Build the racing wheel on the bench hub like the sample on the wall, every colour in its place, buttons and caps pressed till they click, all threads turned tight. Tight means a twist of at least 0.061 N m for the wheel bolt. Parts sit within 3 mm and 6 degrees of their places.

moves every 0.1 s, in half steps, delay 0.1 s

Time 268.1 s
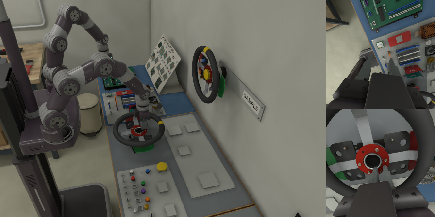C538 R480751529500600500472500596015e439642506 L416728634500600500597500474046e386619596

R499498497500550500485
R499498497500600500500
R499498497500622500500
R500498496502624501500
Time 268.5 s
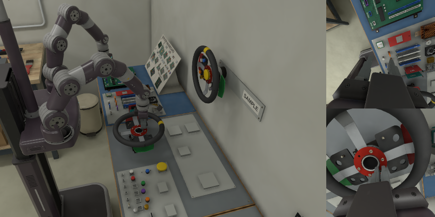C538 R480751530500600500517500599007e439642506 L416728634500600500597500474046e386619596

R500498496502624501500
R498498495499624502500
R498498495499624502500
R498498495499624502500
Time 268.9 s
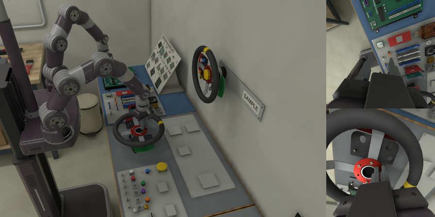C538 R480751530500600500588500548007e439642506 L416728634500600500597500474046e386619596

R498498495499622502500
R498498495499622502500
R498498495499624502500
R498498495499624502500
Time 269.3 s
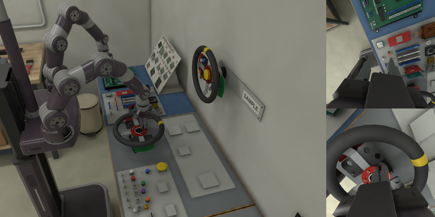C538 R480751530500600500596500473007e439642506 L416728634500600500597500474046e386619596

R498498495502624501500
R498498495502624501500
R498498495501624503500
R498498495499624502500
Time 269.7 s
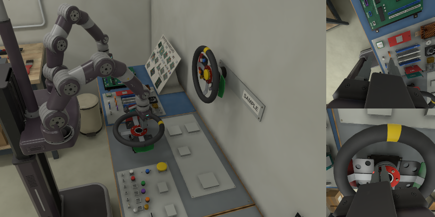C538 R480751530501600501538500408007e439642506 L416728634500600500597500474046e386619596

R497498497499624502500
R497498497499624502500
R497498497502624501500
R497498497502624501500
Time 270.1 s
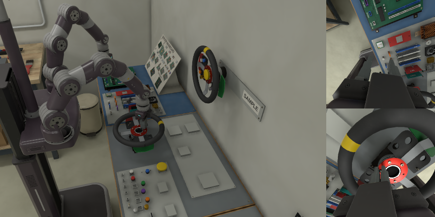C538 R480751530500600500452500413007e439642506 L416728634500600500597500474046e386619596

R497498497502622501500
R497498497501624503500
R497498497499624502500
R497498497499624502500
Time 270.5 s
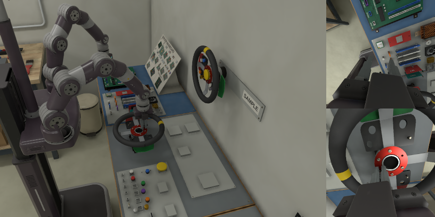C538 R480751530500600500401500483007e439642506 L416728634500600500597500474046e386619596

R497498497500622500500
R497498497502616501500
R497498497502574501500
R497498497500530500500
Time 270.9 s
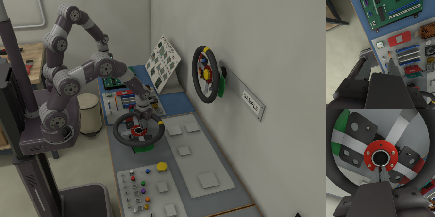C538 R480751530500600500424500565007e439642506 L416728634500600500597500474046e386619596

hold
hold
R497498497500448500510
R497498497500398500508
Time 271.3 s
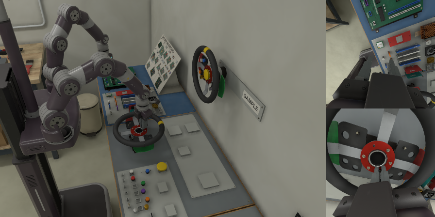C538 R480751530501600500431500572007e439642506 L416728634500600500597500474046e386619596

R499498497498376499500
R501498498498376499500
R501498498501376498500
R499498497501376498500
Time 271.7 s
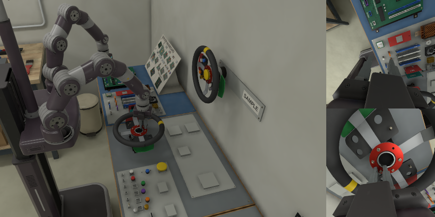C538 R480751530500600500400500493015e439642506 L416728634500600500597500474046e386619596

R497498497500376500500
R499498497500376500500
R499498497501376498500
R499500497501376498500
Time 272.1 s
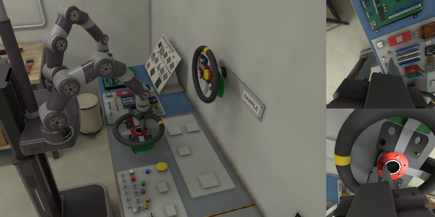C538 R480751529500600500443500418015e439642506 L416728634500600500597500474046e386619596

R498498499498376499500
R498498499498376499500
R499498497501376498500
R499500497501376498500
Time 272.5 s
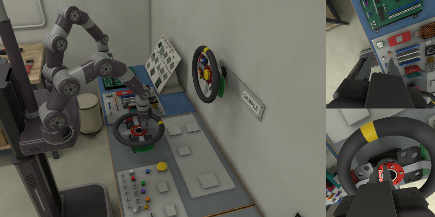C538 R480751530500600500529500404015e439642506 L416728634500600500597500474046e386619596

R499498497501376498500
R499498497498376499500
R499498497498376499500
R498498499501376498500
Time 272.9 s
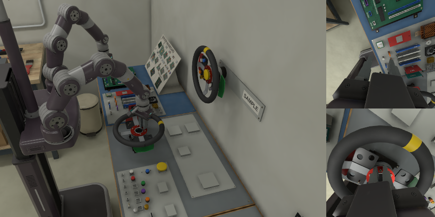C538 R480751529500600500588500453015e439642506 L416728634500600500597500474046e386619596

R498498499501376498500
R499498497499376497500
R499498497499376497500
R499498497500376500500
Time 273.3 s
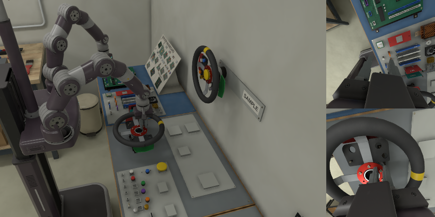C538 R480751529500600500587500550015e439642506 L416728634500600500597500474046e386619596

R499498497500378500500
R499500497501378498500
R497500497501376498500
R497498497501384498500
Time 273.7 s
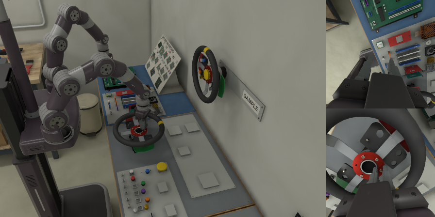C538 R480751529500600500527500596015e439642506 L416728634500600500597500474046e386619596

R499498497501426498500
R498498499500472500500
R498498499500494500500
hold
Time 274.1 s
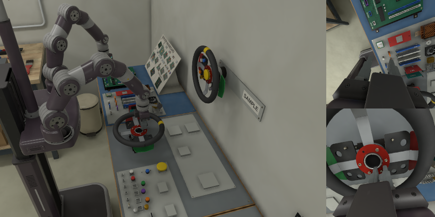C538 R479751529500600500472500596015e439642506 L416728634500600500597500474046e386619596

hold
R499498497500552500485
R499498497500600500500
R499498497500622500500
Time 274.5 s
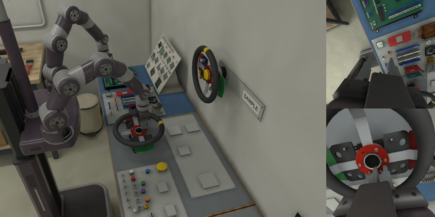C538 R480751530500600500495500600007e439642506 L416728634500600500597500474046e386619596

R500498496501624503500
R500498496501624503500
R500498496500624500500
R498498495500624500500
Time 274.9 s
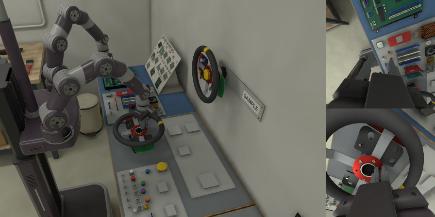C538 R480751530500600500574500567007e439642506 L416728634500600500597500474046e386619596

R498498495499624502500
R498498495501624503500
R498498495499624502500
R498498495499624502500
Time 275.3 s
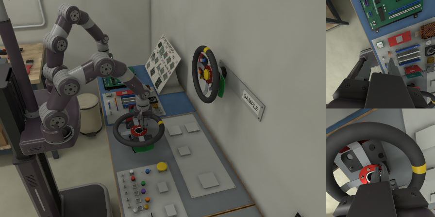C538 R480751530501600501599500484007e439642506 L416728634500600500597500474046e386619596

R498498495499624502500
R498498495501624503500
R498498495501624503500
R498498495501624503500
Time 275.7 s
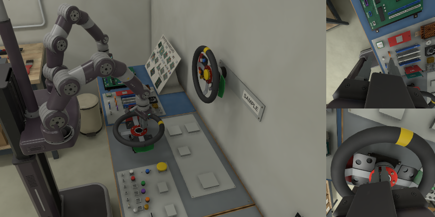C538 R480751530500600500549500413007e439642506 L416728634500600500597500474046e386619596

R497498497499624502500
R497498497499624502500
R497498497500624500500
R497498497500624500500
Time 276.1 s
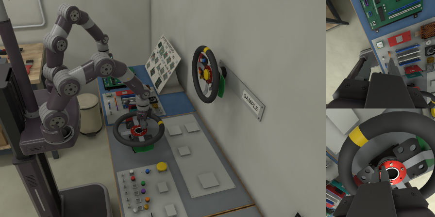C538 R480751530500600500462500408007e439642506 L416728634500600500597500474046e386619596

R497498497502624501500
R497498497502624501500
R497498497501624503500
R497498497501624503500
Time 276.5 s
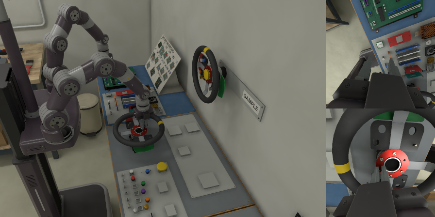C538 R480751530501600500408501462007e439642506 L416728634500600500597500474046e386619596

R497498497499624502500
R497498497500624500500
R497498497500616500500
R497498497500574500500
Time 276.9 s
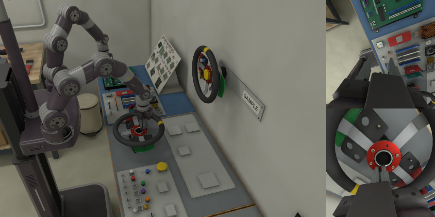C538 R480751530501600500418500557007e439642506 L416728634500600500597500474046e386619596

R497498497499528502500
hold
hold
R497498497500450500510
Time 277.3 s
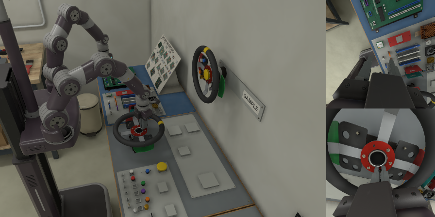C538 R480751530500600500433500574007e439642506 L416728634500600500597500474046e386619596

R497498497501400498508
R499498497501376498500
R501498498500376500500
R501498498500376500500
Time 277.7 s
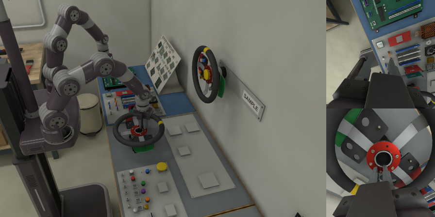C538 R479751529500600500401500515015e439642506 L416728634500600500597500474046e386619596

R499498497501376498500
R497498497501376498500
R499498497501376498500
R499498497498376499500
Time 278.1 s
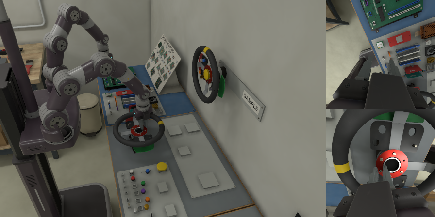C538 R479751529500600500426500432015e439642506 L416728634500600500597500474046e386619596

R499498497498376499500
R498498499501376498500
R498498499501376498500
R499498497500376500500
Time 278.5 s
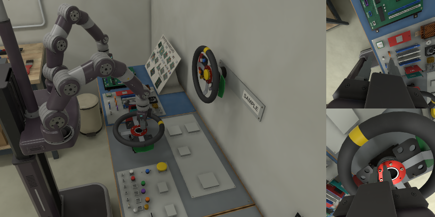C538 R480751529500600500507500400015e439642506 L416728634500600500597500474046e386619596

R499498497498376499500
R499500497499376497500
R498500499501376498500
R499498497500376500500
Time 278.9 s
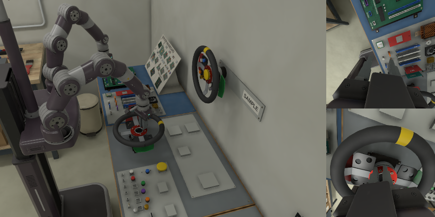C538 R480751529500600500582500443015e439642506 L416728634500600500597500474046e386619596

R499498497498376499500
R499498497499376497500
R498498499501376498500
R499498497501376498500
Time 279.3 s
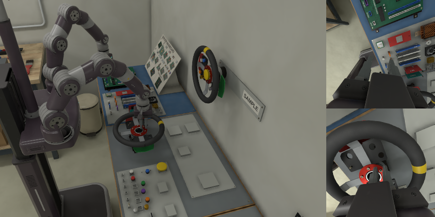C538 R480751529500600500596500529015e439642506 L416728634500600500597500474046e386619596

R499498497500376500500
R499498497500376500500
R499498497501376498500
R497500497501376498500
